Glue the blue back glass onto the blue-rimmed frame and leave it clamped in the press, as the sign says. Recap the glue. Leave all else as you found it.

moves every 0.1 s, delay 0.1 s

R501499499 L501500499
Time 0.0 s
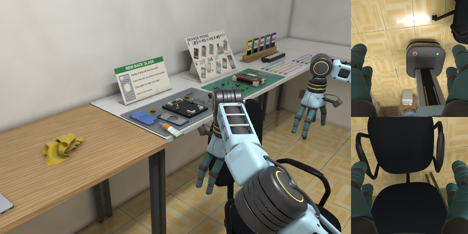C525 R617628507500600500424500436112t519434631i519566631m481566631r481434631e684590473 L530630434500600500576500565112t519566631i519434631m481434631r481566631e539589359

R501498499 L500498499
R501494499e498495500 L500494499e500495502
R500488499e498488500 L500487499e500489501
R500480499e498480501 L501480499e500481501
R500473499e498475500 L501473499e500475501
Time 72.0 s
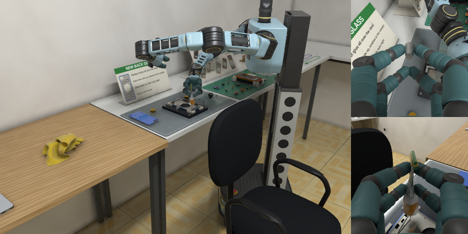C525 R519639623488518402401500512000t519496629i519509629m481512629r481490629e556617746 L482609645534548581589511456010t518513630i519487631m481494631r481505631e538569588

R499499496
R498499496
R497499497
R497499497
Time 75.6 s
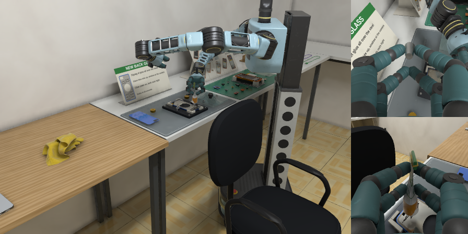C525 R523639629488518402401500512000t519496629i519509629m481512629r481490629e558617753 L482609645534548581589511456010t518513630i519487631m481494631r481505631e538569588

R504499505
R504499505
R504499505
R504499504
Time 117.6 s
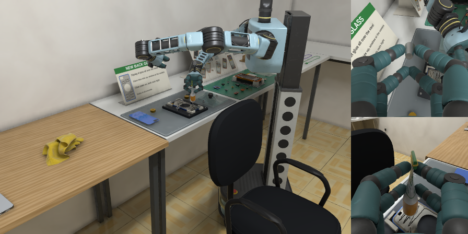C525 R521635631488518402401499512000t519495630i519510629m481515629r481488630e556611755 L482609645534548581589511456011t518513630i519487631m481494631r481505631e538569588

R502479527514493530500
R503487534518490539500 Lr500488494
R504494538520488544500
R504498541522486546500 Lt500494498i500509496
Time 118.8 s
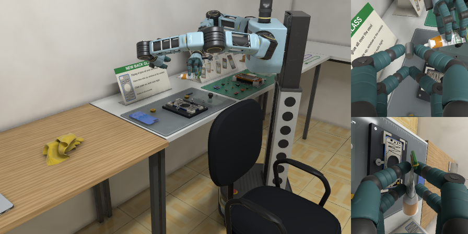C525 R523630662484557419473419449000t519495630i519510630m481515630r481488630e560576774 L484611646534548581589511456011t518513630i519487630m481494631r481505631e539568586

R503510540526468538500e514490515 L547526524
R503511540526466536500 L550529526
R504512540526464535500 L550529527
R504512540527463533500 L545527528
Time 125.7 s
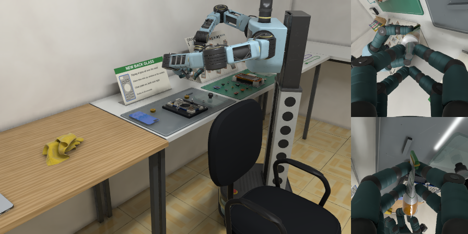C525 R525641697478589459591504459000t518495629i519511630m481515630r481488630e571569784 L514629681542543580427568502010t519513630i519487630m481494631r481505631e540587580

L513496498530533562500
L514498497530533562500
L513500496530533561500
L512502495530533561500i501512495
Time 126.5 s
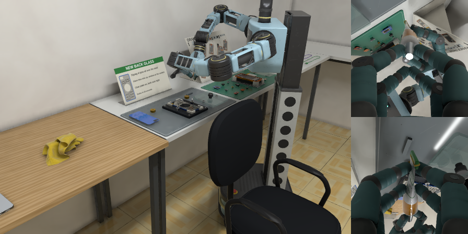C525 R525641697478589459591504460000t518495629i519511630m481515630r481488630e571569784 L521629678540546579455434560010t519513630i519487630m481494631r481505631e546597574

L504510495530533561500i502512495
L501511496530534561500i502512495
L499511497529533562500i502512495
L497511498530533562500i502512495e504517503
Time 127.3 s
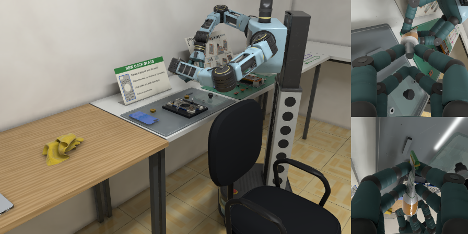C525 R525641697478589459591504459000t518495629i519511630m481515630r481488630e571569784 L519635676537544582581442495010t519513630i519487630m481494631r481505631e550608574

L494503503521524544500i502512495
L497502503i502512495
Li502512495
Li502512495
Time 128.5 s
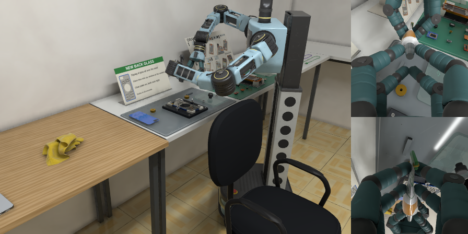C525 R525641697478589459591504459000t518496629i519510630m481513629r481489630e571569784 L517636676538543582592488464013t519515630i519486630m481492631r481507632e550611577

Lt500504501i500497501
Lt500499501
L501499499t500499500i500499500m500495499r500505499
L499496494m500497500
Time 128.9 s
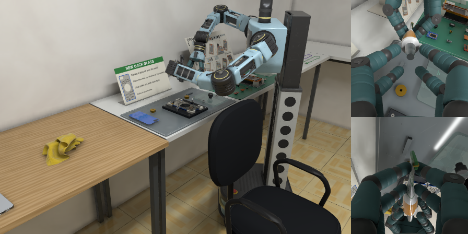C525 R525641697478589459591504460000t518496629i519510630m481513629r481489630e571569784 L517636677538543582592488464023t519520631i519481631m481483631r481517632e550611577

L496494489500499501500t500503500i500497500m500495500r500504500
L491490480497497504500i500497500
L487489474493495506500t500505500i500495500m500495500r500505500
L482491470490494507500
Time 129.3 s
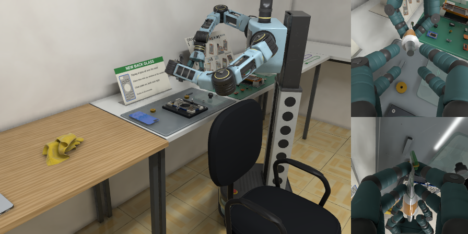C525 R525641697478589459591504460000t518496629i519510630m481513629r481489630e571569784 L516635674537544582593488465026t519521631i519479631m481478631r481521631e551610575

R501499501 L479495469487493505500t500505500i500495500m500495500r500505500
R499498504500504500500 L476500469486492503500i500496500r500504500
R496496509500510500500 L474503470485491501500t500505500i500495500m500494500r500506500
R493493514500516500500 L473506470484490500500i500496500
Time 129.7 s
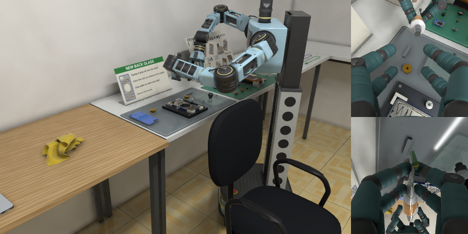C525 R525641697478589459591504459000t518496629i519510630m481513629r481489630e571569784 L509634665528555579596490473037t519526631i519474631m481474631r481526631e552605571

R491491518500521500500 L473507470484490500500t500505500i500495500m500495500r500505500e495484499
R490489521499525500500 L473507470484489499500t500504500i500496500m500496500r500504500
R489489523500526501500 L472507471484489499500t500505500i500494500m500495500r500505500
R489489523500527501500 L472507471484488498500t500504500m500496500r500504500
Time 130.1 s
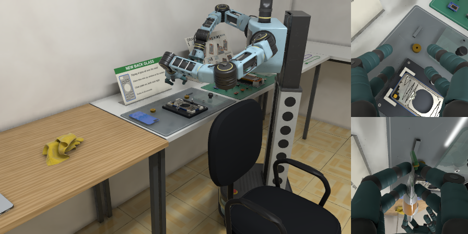C525 R522639702471589464582503442000t518496629i519510630m481513629r481489630e574568786 L501636656521567571598487484047t519532631i519469631m481468631r481532631e551601570

R488489523500527501500 L472507471484488498500t500505500i500494500m500495500r500506500
R489489522500527500500e506494503 L472508471484488498500m500495500
R489488523500527500500e505493501 L473508471484488498500t500505500i500495500m500494500r500506500
R489488523500526500500e503493499 L473507471484487498500t500504500i500496500
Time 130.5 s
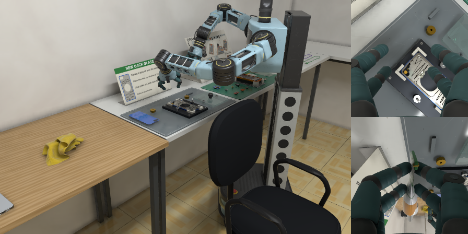C525 R518636709462588473562504422000t518496629i519510630m481513629r481489630e577567788 L491639646514578561599483499058t519537631i519463631m481463631r481537631e549598572

R489489522500526500500 L473507471484487498500t500505500i500495500m500495500r500505500
R490490520500523500500 L472507471483486498500t499504500i500495500m500496500r500504500
R491492517500520500500 L472508471483486498500t499505500i500494500m500494500r500505500
R494494511500513501500 L472508471483485498500t500504500r500504500
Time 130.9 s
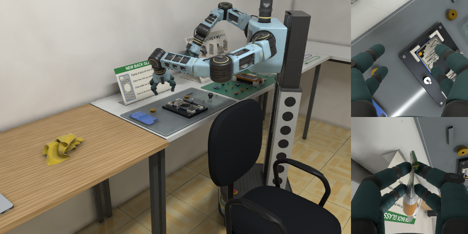C525 R515633716456589485539503408000t518496629i519510630m481513629r481489630e578565788 L483641637509587549597481515069t519542631i519458631m481458631r481542631e546595574

R497496506 L472508471482485498500t500505500i500495500m500494500r500506500
L472507471482484498500t500504500i500496500
L472507471481484498500t500506500i500494500m500494500r500506500
L472507472481482498500t500504500m500496500
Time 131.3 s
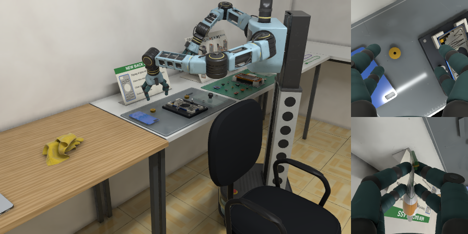C525 R513631719454588490528503404000t518496629i519510630m481513629r481489630e578565788 L472645627505595532592483536081t518549631i519452631m481451631r481548631e540592581

L473508472481481499500t500505500i500494500m500495500r500506500
L472508472481480499500r500504500
L473508472481479500500t500504500i500496500m500496500r500504500
L476506476484479501500
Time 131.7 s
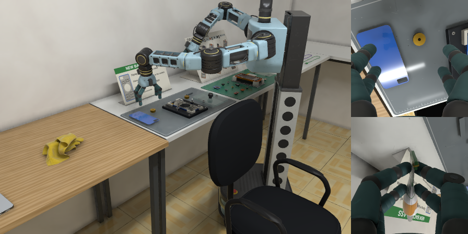C525 R513631719454588490528504404000t518496629i519510630m481513629r481489630e578565788 L465647619503599516584489553091t518554631i519446631m481447631r481553631e537590588

L482505481487481501500
L489502488491487501500
L495502493495493501500
hold
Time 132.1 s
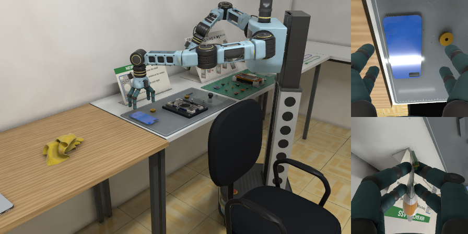C525 R513631719454588490528504404000t518496629i519510630m481513629r481489630e578565788 L458649612501600502572498570096t518556631i519444631m481445631r481555631e533589599

hold
hold
hold
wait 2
L503499500
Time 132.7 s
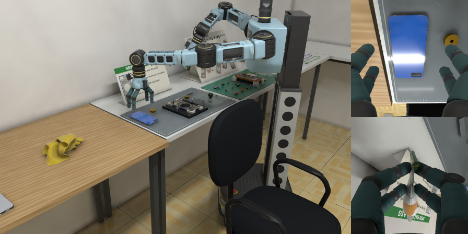C525 R513631719454588490528503404000t518496629i519510630m481513629r481489630e578565788 L457649611500600500570500571096t518556631i519444631m481444631r481556631e533589601

L504499500
hold
hold
hold
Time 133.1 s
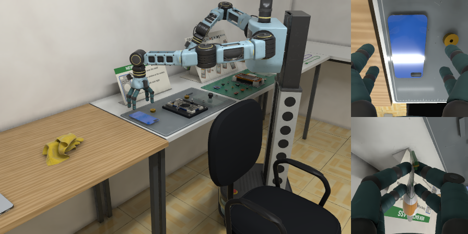C525 R513631719454588490528503404000t518496629i519510630m481513629r481489630e578565788 L457649611500600500570500571096t518556631i519444631m481444631r481556631e533589600

hold
L504503498i500501500
L506508496500499500500t500496501i500506501m500506501r500494501
L508514494t500496500i500503500m500503500r500497500
L510520492500498500500t500498500i500504500m500504500r500496500
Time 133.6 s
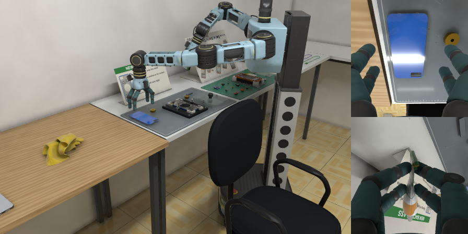C525 R513631719454588490528503404000t518496629i519510630m481513629r481489630e578565788 L458651611500600500570500572091t518554632i519447632m481447632r481553632e533589599

Rt501509495i500483492 L510523491t500498499m500502499
L509526492t500499500i500503500m500503500r500497500
L507527494t500494501i500509501m500509501r500491501
L505527497t500499500i500501500m500501500r500499500
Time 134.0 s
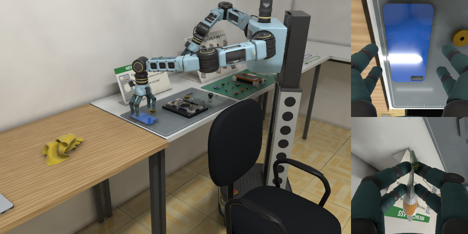C525 R513631719454588490528503404000t519496629i519509630m481513629r481489630e578565788 L460658608500600500569500573085t518552631i519450632m481450631r481550632e535592595

L503523498t500496500i500505500m500506500r500495500
L502517499t500501499i500500499m500500499r500500499
L502510500t500496500i500506500m500506500r500494500
Lt500501499i500496499m500496499r500503499
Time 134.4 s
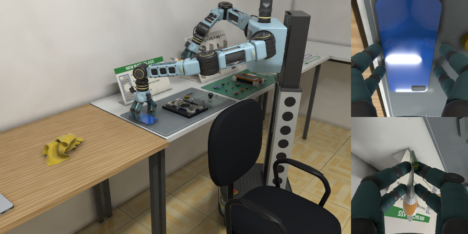C525 R513631719454588490528503404000t519496629i519509630m481513629r481489630e578565788 L460665608501600500569500573078t518549631i519454632m481455631r481546632e535596596

Lt500501500
L502500500t500495500i500499500m500499500r500501500
Lt500495500i500501500m500501500r500500499
Lt500495500i500501500m500501500r500499500
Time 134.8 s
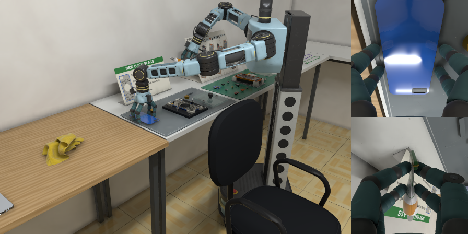C525 R513631719454588490528503404000t519496629i519509630m481513629r481489630e578565788 L461666608500600500569500573075t518544631i519453631m481453631r481547631e535596596

Lt500495500
Lt500495500i500499500
Lt500495500
Lt500498500i500506500m500506500r500494500
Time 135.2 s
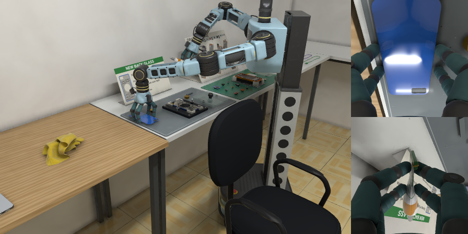C525 R513631719454588490528503404000t519496629i519509630m481513629r481489630e578565788 L461666608500600500569500573072t518540631i519452631m481453631r481546631e535596596

Lt500496500i500513500m500512500r500489500
Lt500493500i500518500m500517500r500485500
Lt500491499i500515500m500513500
hold
Li500513500
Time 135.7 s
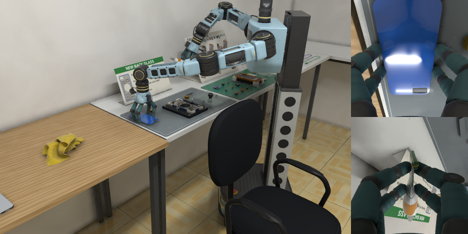C525 R513631719454588490528503404000t519496629i519509630m481513629r481489630e578565788 L461666608500600500569500573069t518541631i519456631m481457631r481542631e535596596

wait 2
L502493500
L503485500500499500500
L504471501500498500500
L506461503500495500500
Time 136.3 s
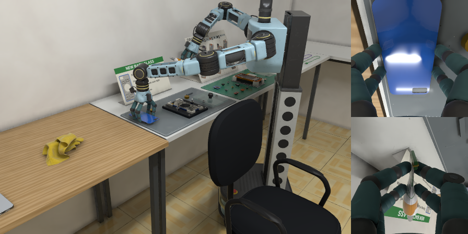C525 R513631719454588490528503404000t519496629i519509630m481513629r481489630e578565788 L461662608500600500568500573069t518541631i519455631m481456631r481542631e535595594

L511462505500486500500
L516468509500476500500
L521480512500465500500
L524488514500457500500
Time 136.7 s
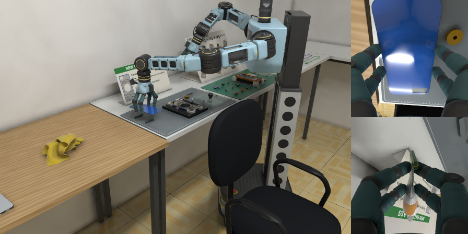C525 R513631719454588490528503404000t519496629i519509630m481513629r481489630e578565788 L463653610500600500556500583069t518541631i519455631m481456631r481542631e537591589

L527494515500452500500
L528497516500450500500
L529499516501449500500
L529499516501449500500
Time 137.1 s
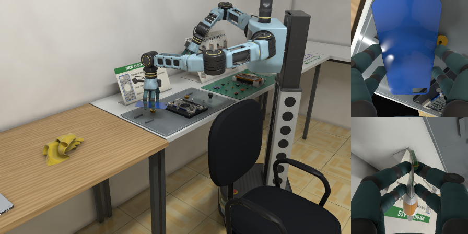C525 R513631719454588490528503404000t519496629i519509630m481513629r481489630e578565788 L471651614500600499511501599069t518541631i519455631m481456631r481542631e540591582

L528500516501448500500
L528500516500448499500
L528499516500448499500
L528499516500448499500e507500491
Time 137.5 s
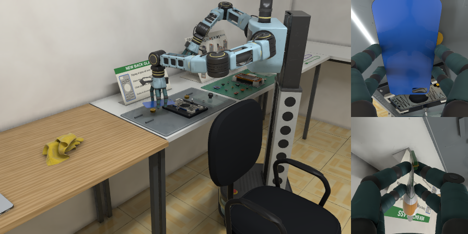C525 R513631719454588490528503404000t519496629i519509630m481513629r481489630e578565788 L479651619500600500458500591069t518541631i519455631m481456631r481542631e543592577

L528499517500449500500e506500492
L528499517500449500500e505499493
L528500517501449500500
L528499516501448500500
